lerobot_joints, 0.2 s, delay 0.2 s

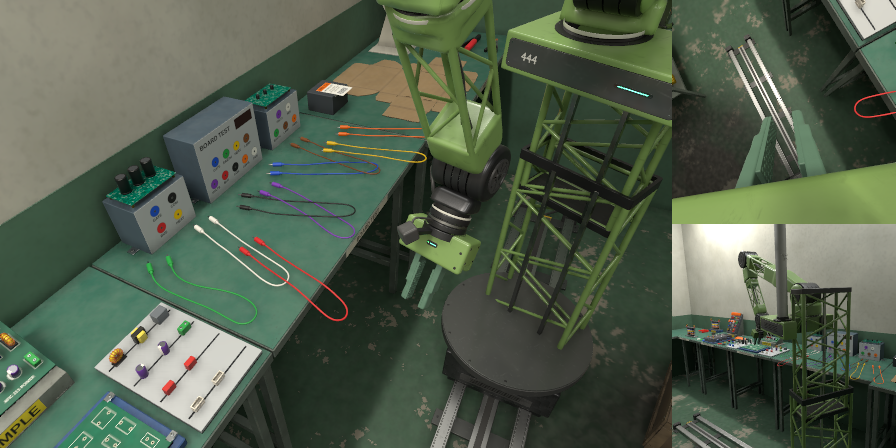R joints -11 64 143 0 -57 0, 644 109 196, 49 9 -87, 18 -98 0, 22. Torso joints 979. Base. Camera 1007 434 790, -42 -63 -65, -80 59 -5
{"j1.pos": -10.6, "j2.pos": 64.3, "j3.pos": 142.7, "j4.pos": 0.1, "j5.pos": -56.9, "j6.pos": 0.0, "grip.pos": 21, "t1.pos": 979.4, "forward.pos": 0.0, "left.pos": 0.0, "turn_left.pos": 0.0}

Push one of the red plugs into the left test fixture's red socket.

{"j1.pos": -10.7, "j2.pos": 64.3, "j3.pos": 142.8, "j4.pos": 0.2, "j5.pos": -56.9, "j6.pos": 0.0, "grip.pos": 21, "t1.pos": 979.3, "forward.pos": 75.7, "left.pos": 35.6, "turn_left.pos": -14.1}
